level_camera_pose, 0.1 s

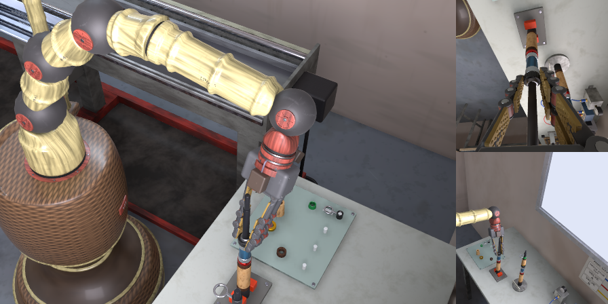R 39 919 603, -26 92 -29, 76 1 -65, 28. Camera 1166, 0 75 67, 100 0 0
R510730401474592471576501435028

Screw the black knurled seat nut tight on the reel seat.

R510730400464592485538500408023
